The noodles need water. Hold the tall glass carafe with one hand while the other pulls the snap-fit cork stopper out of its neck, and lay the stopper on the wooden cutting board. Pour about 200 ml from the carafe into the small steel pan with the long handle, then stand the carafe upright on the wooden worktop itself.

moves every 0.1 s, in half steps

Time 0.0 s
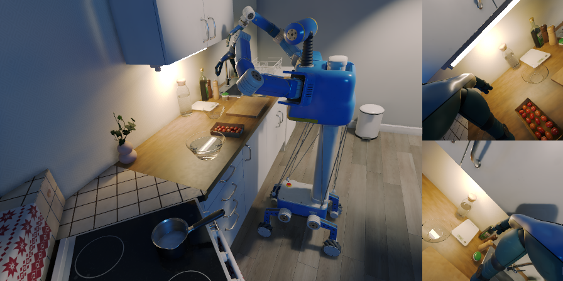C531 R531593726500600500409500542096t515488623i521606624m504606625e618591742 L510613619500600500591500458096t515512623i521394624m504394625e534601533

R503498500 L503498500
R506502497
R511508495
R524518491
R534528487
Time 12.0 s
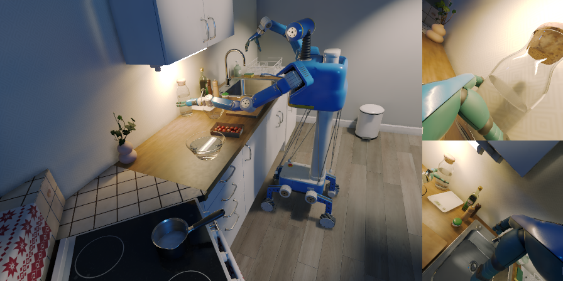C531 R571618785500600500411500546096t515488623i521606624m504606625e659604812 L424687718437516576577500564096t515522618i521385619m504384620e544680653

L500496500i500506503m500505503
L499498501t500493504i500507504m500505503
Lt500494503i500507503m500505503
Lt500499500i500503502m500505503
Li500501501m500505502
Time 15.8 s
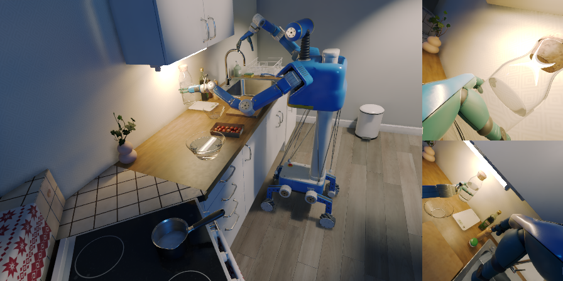C531 R551609751501600500403501524094t515493624i521602626m504602625e630596800 L436659715441515579580499560096t508509623i520393623m502399625e541679638

R465472414499484501500 L598464490504522502500e519522430
R467472416499484501500 L609478490506526500500e526526426
R465472417500484503500 L613482492507528502500e530522424
R467474419500484503500 L618486493507528502500e533518424
R465474420500484503500 L618488493507528502500e533514427
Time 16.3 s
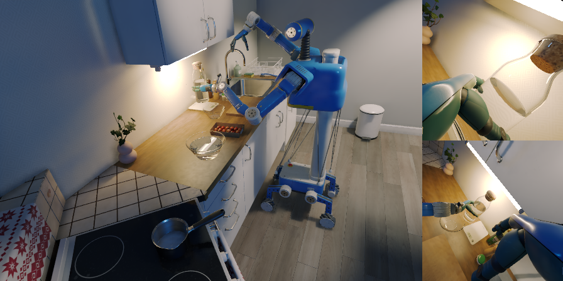C531 R539603729501600500400501509094t515493624i521602626m504602625e615591785 L464657712460510591591496540096t508509623i520393623m502399625e549685619

R465474420500484503500 L616486494507528502500e534508429
R467474421500486503500 L615488493507528502500e536504433
R471476429499486501500 L616488494507528502500e537500434
R477478441499488501500 L618488493507528502500e537498437
R487484460500492503500 L615488493507528502500e537494440
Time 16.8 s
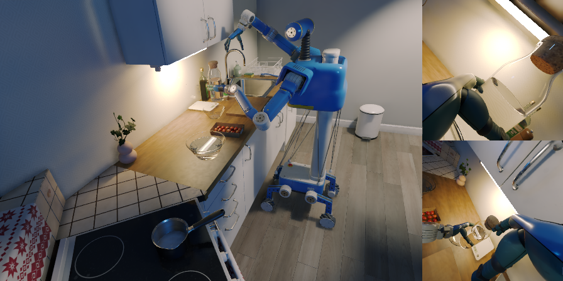C531 R529598710501600500400501497094t515493624i521602626m504602625e604588768 L493658711483505598598494517096t508509623i520392623m502399625e559688601

R495488474500494503500 L615490496507528502500e537492440
R503492489 L615490496507528502500e537488443
L612490496507528502500e535486447
L602490497506526500500e532486453
L588490497506522500500e526484464
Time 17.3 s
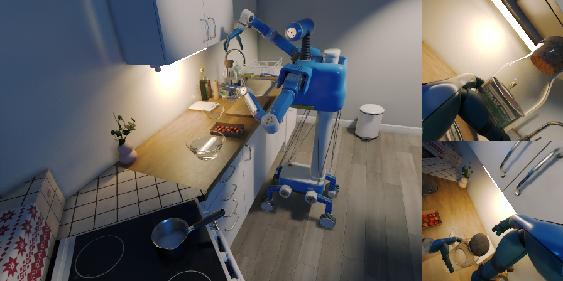C531 R528597708500600500400500495094t515493624i521602626m504602625e603587764 L520658709507500600600494493096t508509623i520392623m502399625e569686588

L564488497504516502500e516484474
L541490497503510500500e510488482
R506496500 L521490499e502492490
Le497494494
L506490500
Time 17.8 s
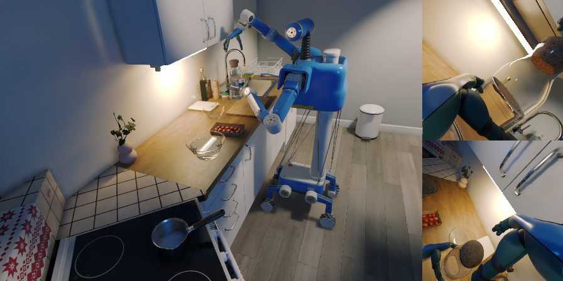C531 R527597708500600500400500495094t515493624i521602626m504602625e603587764 L527658709513498599599494487096t508509623i520392623m502399625e572685584

hold
hold
hold
R511494500 L508490500
R514494503 L510488502
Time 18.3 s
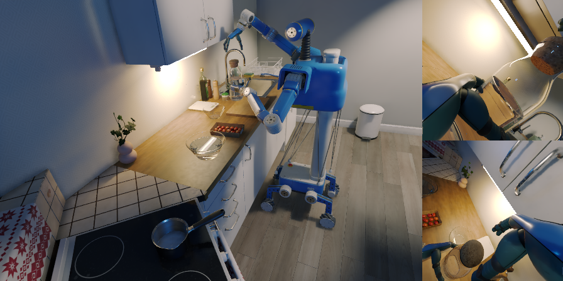C531 R528597708500600500400500495094t515493624i521602626m504602625e603587764 L527658709513497599599494487096t508509623i520392623m502399625e572685584

R514494503 L510488502t509470503
L510488502
hold
hold
hold
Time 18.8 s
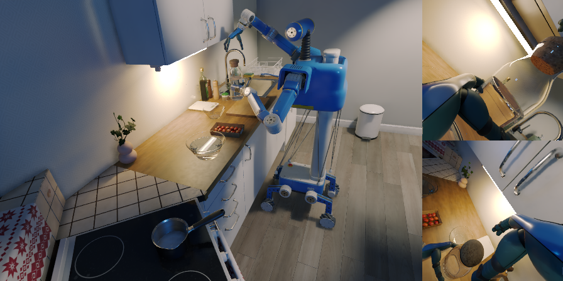C531 R528597708500600500400500495094t515493624i521602626m504602625e603587765 L528658709513497599599494487096t508509623i520392623m502399625e572685584

R507506499t500506500i500496500m500495500
R504518499500500500500
R501534499500500497500t500505500i500496500m500495500
R500544497i500497499m500496500
R500546494500500497500t500504500i500499500m500499500
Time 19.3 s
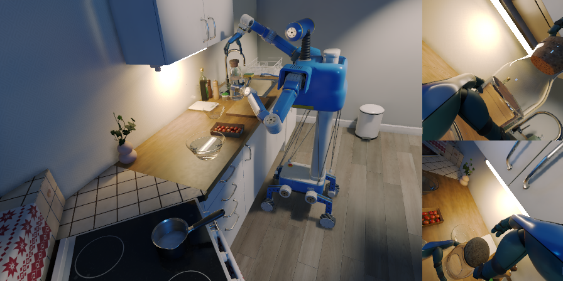C531 R527606708502600500400502495081t515499624i521595625m504595625e602590766 L528658709513497599599494487096t508509623i520392623m502399625e572685584

R503542497t500508501i500497501m500498500
R504536499t499500500i500499500m500499500
R507528502t500498500
R508518500
R510512499t500498500
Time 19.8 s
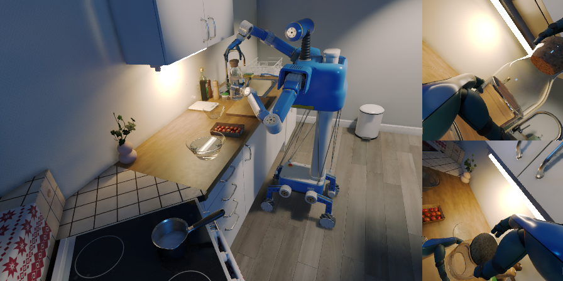C531 R526614707503600500400503495079t515500624i521594625m504594625e600594769 L528658709513497599599494487096t508509623i520392623m502399625e572685584

R508504500
R508498500
hold
Lt510470503i499526506
Rt500504500i500495500m500495500
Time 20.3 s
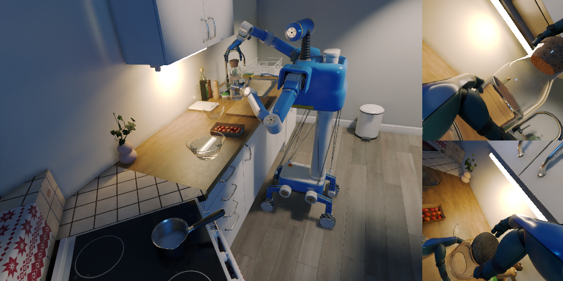C531 R526615707503600500400503495080t515499625i521594625m504594625e600595770 L528658709513497599599494487096t508509623i520390622m502399625e572685584

hold
Rt500504500i500495500m500495500
Rt500504500i500495500m500495500
Rt500504500i500495500m500495500
Rt500504500i501500500m500495500
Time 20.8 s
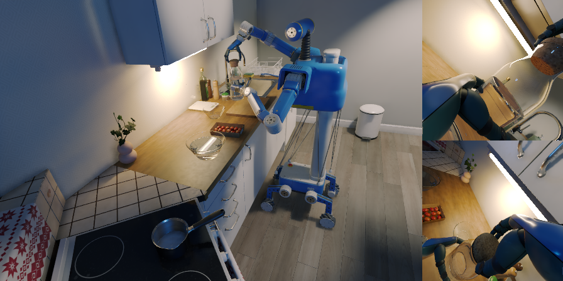C531 R526615707503600500400503495067t515505625i521587625m504587625e600595770 L528658709513497599599494487096t509509623i520389622m502399625e572685584

Rt500501500i500501500m499500500
Rt500512500i500492500m500496500
Rt501525498i499482499m500492499
Rt502535495i499476498m501487498
Ri499477497 Lt508471503i500530507m502514500
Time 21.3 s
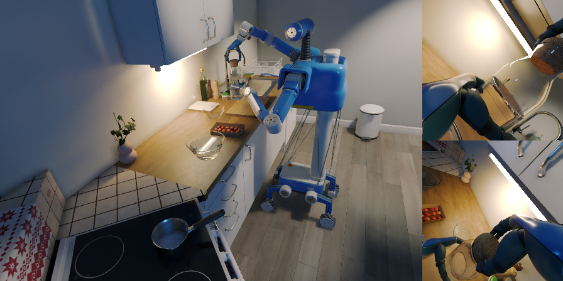C531 R526615707503600500400503495063t515508625i521586626m504586625e600595770 L528658709513497599599494487096t509509623i520389622m502399625e572685584

Rt503535494i499476497m500486498
hold
hold
hold
hold
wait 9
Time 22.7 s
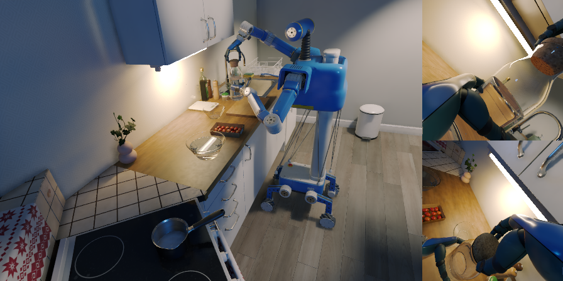C531 R526615707503600500400503495062t515508625i521585625m503585625e600595770 L528658709513497599599494487096t508509623i520391623m502399625e572685584

R508490500500502500500
R508484500
R508472500
R507460502499500501500
R507450502
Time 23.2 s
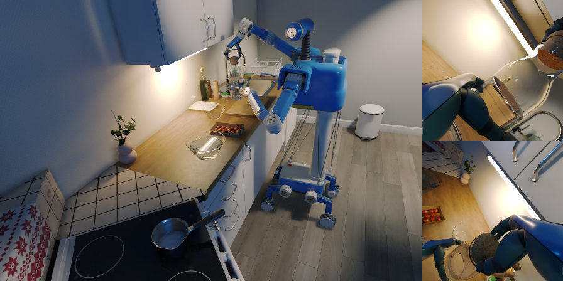C531 R526610707503600499400503496062t515508625i521585625m503585626e601593768 L528658709513498599599494487096t509509623i520391623m502399625e572685584

R508446500
R507450499 Lt507471502i499529506
R506464500t501535493m501487497
R507478502
Li500528506m503516500
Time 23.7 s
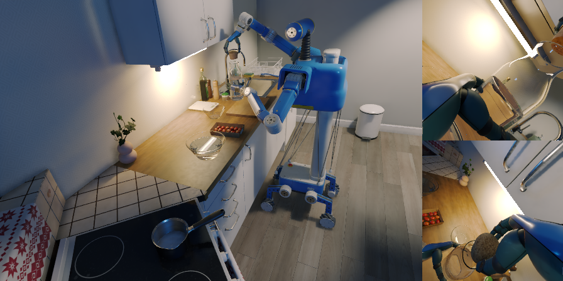C531 R526601707503600499400503496062t515508625i521585625m504585625e601589764 L528658709513497599599494487096t509507623i520392623m502398625e572685584

hold
hold
hold
R515496510500504500500
R523496525500508500500
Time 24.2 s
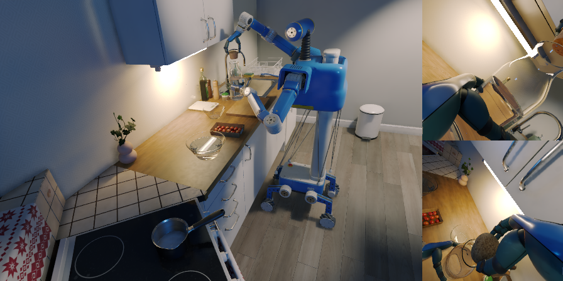C531 R527601709503600499400503498062t515508625i521585625m504585625e602589764 L528658709513497599599494487096t509507623i520391623m502398625e572685584

R534498545500512503500 Lt506473502
R545500565500516503500
R557500584501522501500
R564502594501526501500
R564506594501526501500
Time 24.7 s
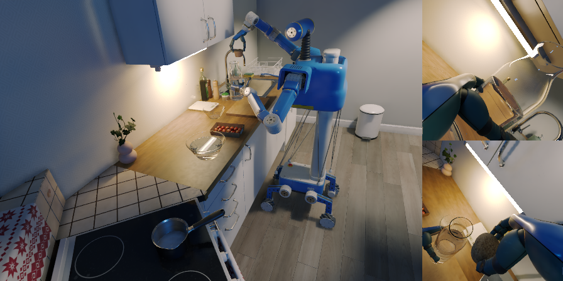C531 R538603728501600500401501516062t515508625i521585625m504585625e611589780 L528658709513497599599494487096t508507623i520391623m502398625e572685584

R560514586500524503500
R552532572500520500500 L507490499499500501500
R541552555500516500500
R527576537 L504490499
R519592523500504500500e522538540
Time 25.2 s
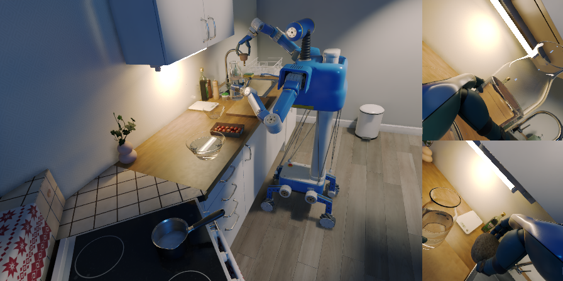C531 R548617743500600500404500529062t515508625i521585625m504585625e623596796 L528658709513498599599494487096t508507623i520391623m502398625e572685584

R515604516
R515608513
R514610512
R514610512
R514610512
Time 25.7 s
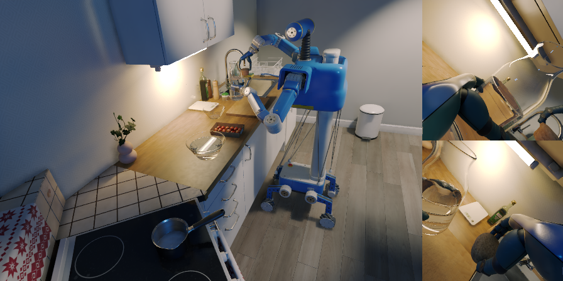C531 R550647746500600500405500530062t515508625i521585625m504585625e626608804 L528658709513498599599494487096t508507623i520391623m502398625e572685584

R514608512
R514608512
R514608512
R514608512e501548513 Lt508474502i500530506m501517500
R512604510e500550511
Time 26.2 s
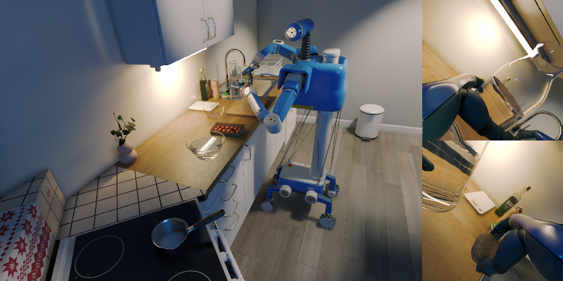C531 R552676750500600500405500530062t515508625i521585625m504585625e627621809 L528658709513498599599494487096t508507623i520392623m502398625e572685584

R511594509
R511582506
R510562504
R507548502
R507536502
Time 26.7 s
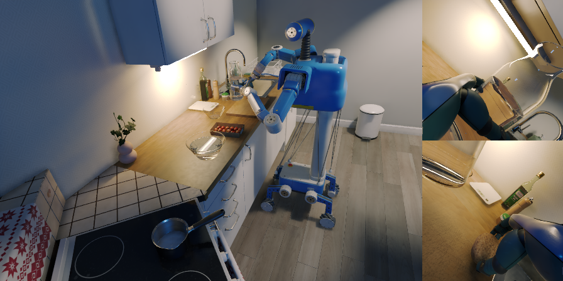C531 R552695751500600499405500530062t515508625i521585625m504585625e626633811 L528658709513498599599494487096t508507623i520392623m502398625e572685584

R506524500
R506514500
R506508500
hold
hold
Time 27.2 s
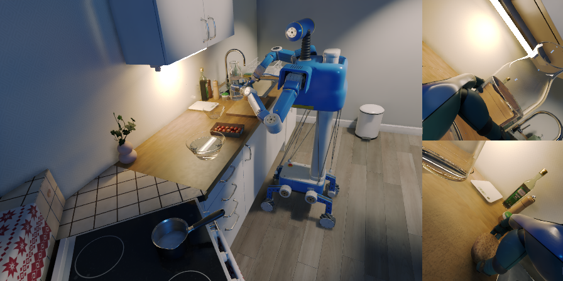C531 R552699751500600499405500530062t515508624i521585625m504585625e626635811 L528658709513498599599494487096t508507623i520393623m502398625e572685584

hold
Rt501527496i500482498m501490498 L500488494499498501500
Rt500509500i500494500m500497500 L495484486499494501500
Rt500499500i500501500m500501500 L487476471500490503500
Rt500497500i500504500m500503500 L478470460500486503500
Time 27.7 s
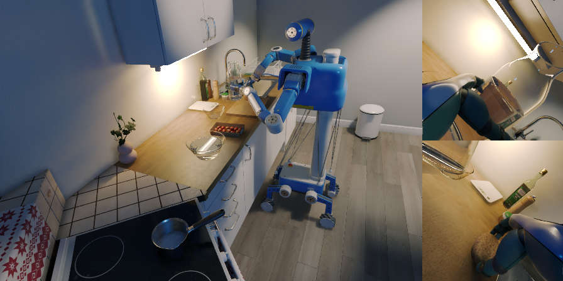C531 R552699751500600499405500530066t515506624i521586625m504586625e626635811 L525656705508498600600495492096t508507623i520393623m502398625e574684583

R507500499t500496500i500505500m500505500 L469464450500480503500e513488479
Rt500488500i500513500m500513500 L463462441500476503500e516488482
Rt501491500i500509500m500510500 L461458438500476503500e515488481
R506494500t501495500i500504500m500506500 L461458438500476503500e512490483
R506488500 L461458438500474503500e509492486
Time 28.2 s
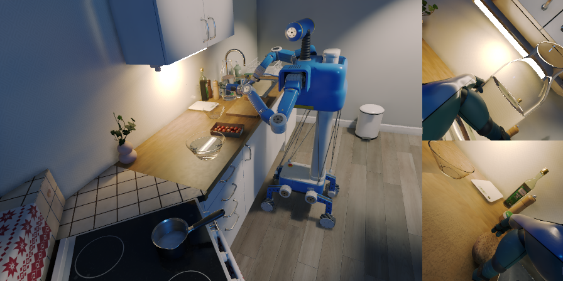C531 R552699751500600499405500530087t515496625i521597626m504598625e626636811 L512649689487498599599496513096t508507623i520393623m502398625e579682578

R506478500t500501500 L462458440500474503500e506490489
R507462502 L466460447499478501500e502490490
R507448502 L474466455499482501500e502492493
R511428500 L484472468500486503500e499494496
R514412498 L492478480500492503500e497496497
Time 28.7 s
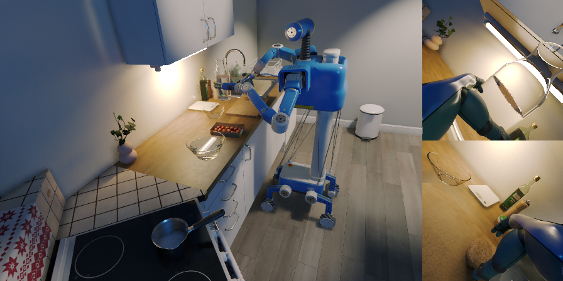C531 R553687750500600499405500530086t515497625i521597626m504597625e627630811 L503643677471497596596497529096t508507623i520393623m502398625e581680575

R518400496 Le496496498
R520394495 L504486499500498500500
R521400496
R520412495
R516436496 Lt506474502m503517500
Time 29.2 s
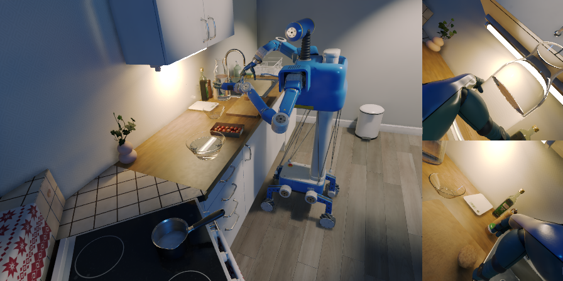C531 R556663749500600499405500530086t515497625i521597626m504597625e631617810 L502642676470497595595496530096t508507623i520393623m502398625e580680576

R513458499
R508476500
R507490502
hold
hold
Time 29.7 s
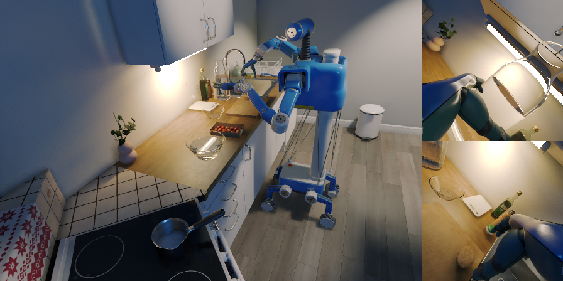C531 R557659749500600499405500530086t515497625i521597626m504597625e632614809 L502642676470497595595496530096t508507623i521393623m503398625e580680576

hold
hold
R507498502 L508488503
R506498503
hold
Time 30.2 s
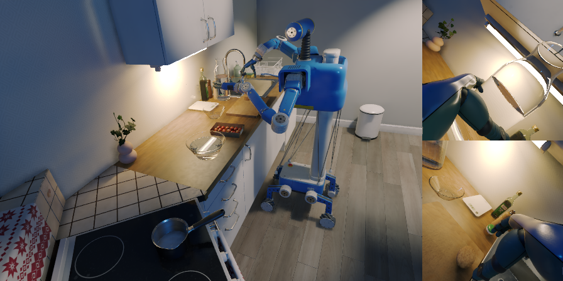C531 R556660749500600500405500530086t515497625i521597626m504597625e632614809 L502642676470497595595496530096t508507623i521393623m503398625e580680576

hold
hold
Lt508475503 B500502501
B500508503
B500517505
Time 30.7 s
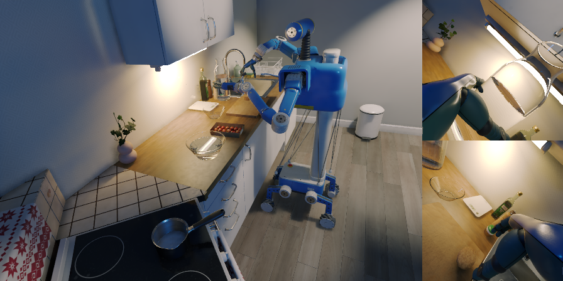C531 R556660748500600499404500529086t515497625i521597626m504597625e630614808 L502642675469497595595497531096t508508623i521393623m503398625e580680574

B500527509
R500494486 B500536512
R498494483503500500500 L499494482 B500545515
B499552517
B499557519
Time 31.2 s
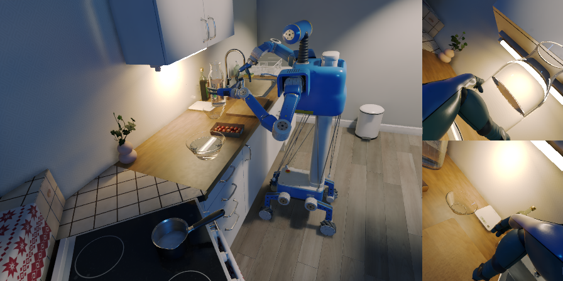C531 R542660721500600500403500524086t515497625i521597626m504597625e614614788 L492642646464497593593496536096t508508623i520393623m503398625e577680552

R507494496 B499562521
B499565522
B499569523
B499570524
R507496499 B499571525
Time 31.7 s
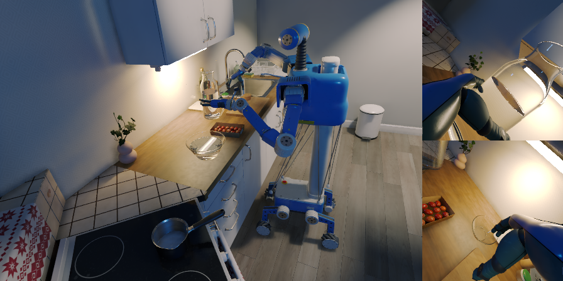C531 R523660678500600500401500516086t515497625i521597626m504597625e591614752 L480642599456497590590497544096t508508623i521393623m503398625e572680514

B499569523
B499567522
B499563521
B499558520
B499553518
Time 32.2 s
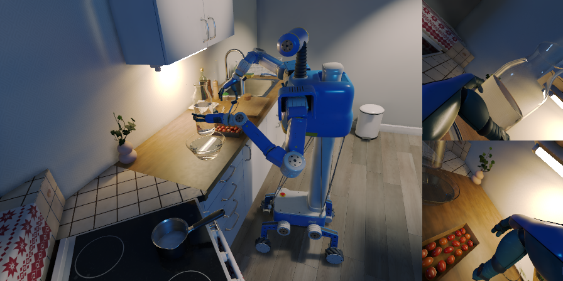C531 R510660636500600500400500508086t515497625i521597626m504597625e571614716 L472643553449497586586496550096t508508623i521393623m503398625e571680476

B499546516
B500537513
B500528510
B500519507
Lt509474503i499528506m501517501 B500510503
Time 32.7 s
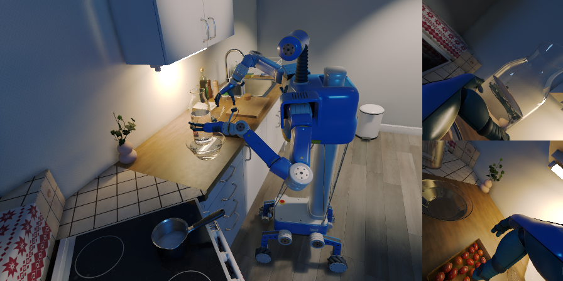C531 R504660616500600500400500504086t515497625i521597626m504597625e562614696 L470643532446497584584496554096t508508623i521393623m503398625e572680457

hold
hold
Lm502515501
hold
hold
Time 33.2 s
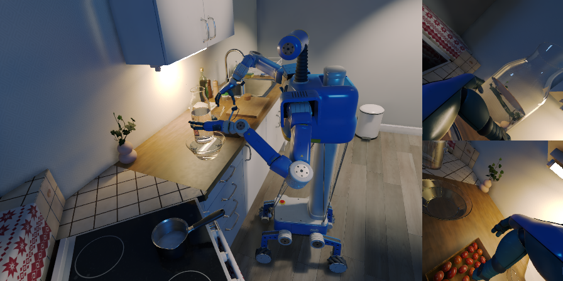C531 R505660618500600500400500504086t515497625i521597626m504597625e562614695 L471642534446497584584497554096t509509623i520390622m502400625e572680456

hold
hold
hold
Lt507473503
hold
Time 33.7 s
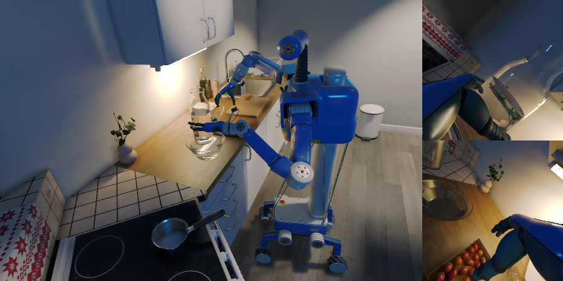C531 R504660617500600500400500504086t515497625i521597626m504597625e561614694 L470642533446497584584497554096t509509623i520390622m502399625e572680456

L507490502
L509490489497496500500
L509490472497492500500
L513492449494486500500t506473503m503514500
L516494430493482498500
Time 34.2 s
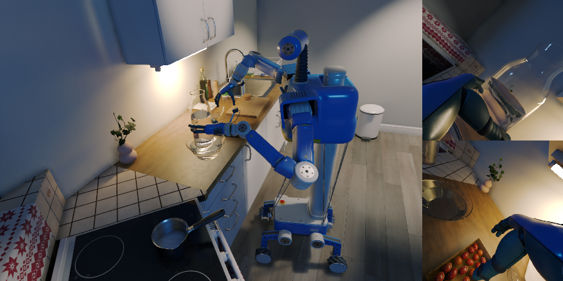C531 R504660617500600500400500504086t515497625i521597626m504597625e561614695 L471643524440500580580497560096t509509623i520390622m502399625e576680455

L516494410493476498500e557488484
L517492399490474498500e558488486
L517494393490472498500e558488489
L517494393490470498500e553488491
L517494393490470498500e547492497
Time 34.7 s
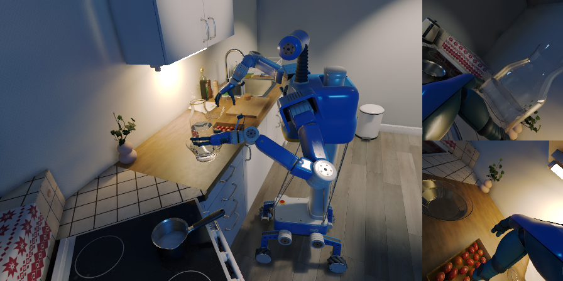C531 R504660616500600500400500504086t515497625i521597626m504597625e561614695 L473645496423506563563501577096t508509623i520390622m502399625e592678452

L517492393490470498500e541496500
L515492394490470498500e535496499
L515492394490470498500e528496501
L515494394489470497500e524496499
L515494394489472497500i500533507e520498501
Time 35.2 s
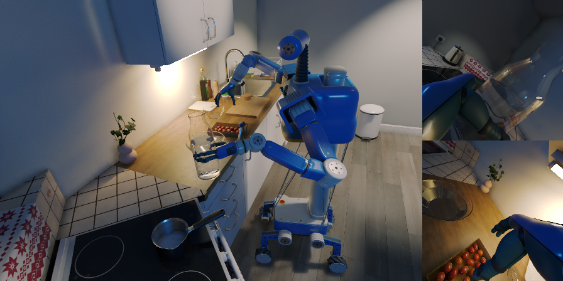C531 R504660616500600500400500504086t515497625i521597626m504597625e561614695 L474647466409513540541507591096t508509623i520390622m502399626e602678453

L514494396490472498500e511498500
L515492397489470500500e508500500
L517494399489470497500e503500500
L515492397489472497500e499500499
L515492397490472498500e490500498
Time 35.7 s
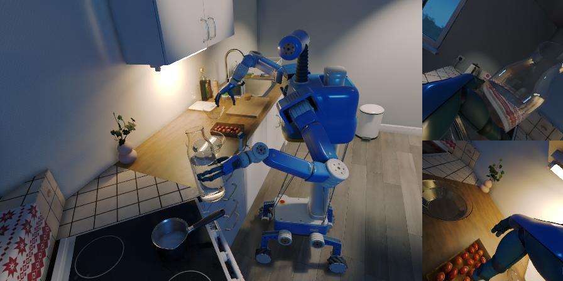C531 R504660616500600500400500504086t515497625i521597626m504597625e561614695 L476649436403517515517514597096t508510622i521390623m503399626e604678453

L515492397490470498500e486502497
L514492399490470498500e480500497
L514492399489470497500e475500497
L512492400489472497500e470500498
L512492403489472497500e466500496
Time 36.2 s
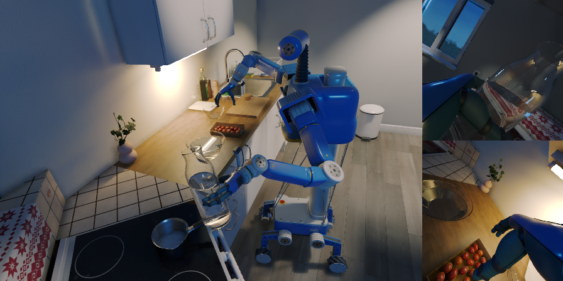C531 R504660616500600500400500504086t515497625i521597626m504597625e561614695 L478652406403519488492522597096t509510623i521391623m503400626e599680453

L511492407487472495500e463498496
L509498417486476494500e462494495
L505506435483482488500e469490494
L500516453482488481500e475490494
L495522472481492477500e480488494
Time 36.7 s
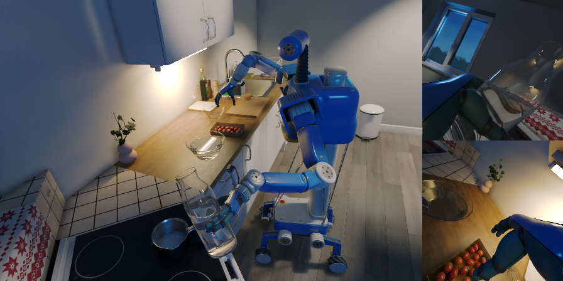C531 R504660616500600500400500504086t515497625i521597626m504597625e562615695 L478658385409526469479536591096t510510623i520391623m503400626e591680453

L492528483478496474500e486486494
L493532493477500473500e490486493
L494532494479500473500e492488494
L499528496481500474500e492488494
L503524497482500475500t503472503i500532506m501513500e493490496
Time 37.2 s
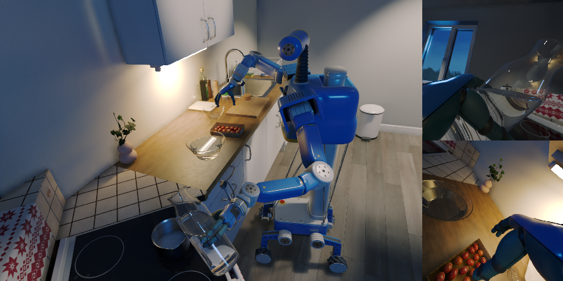C531 R504660616500600500400500504086t515497625i521597626m504597625e562614695 L475671380416540462489555583096t512511623i520391623m503400626e589678452

L506524500482500475500e494492497
L506524500484500477500t501472503e494494497
L506524500482500478500e493494496
L506522500484500480500t500472502i501527505e492494497
L507516502485500481500e492494497
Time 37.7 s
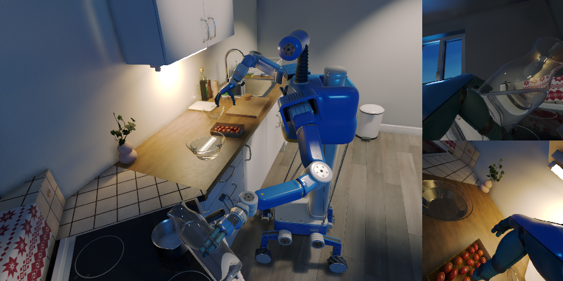C531 R504660616500600500400500504086t515497625i521597626m504597625e562614695 L474682378425549456500567574096t512511623i520395624m504401626e588678452

L507510504489500483500e492494497
L508504506490500487500e493494496
L508496506492500491500t499472502i501527505e494494497
L508488506e494494497
L507484507e494494497
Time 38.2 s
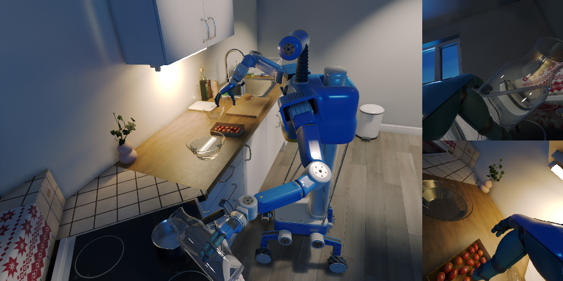C531 R504660616500600500400500504086t515497625i521597626m504597625e562614695 L474686377429552453505571570096t511510623i521394624m504400626e587678452

Le496494496
L508482509500500497500t498472502i501527505
hold
L507482507
L507484507
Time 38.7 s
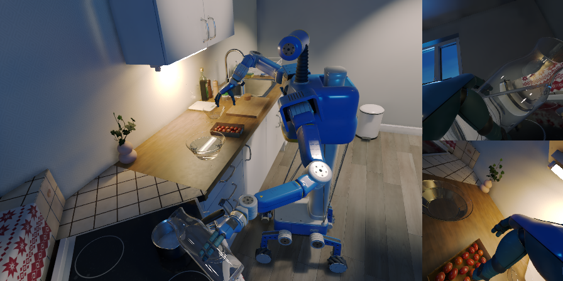C531 R504660616500600500400500504086t515497625i521597626m504597625e562614695 L474686377429553453506570571096t510510622i521394624m504400626e587677452

L507482507497500497500
L506480506494500494500
L504476504490500490500
L504474504489500488500
L504470504488500487500
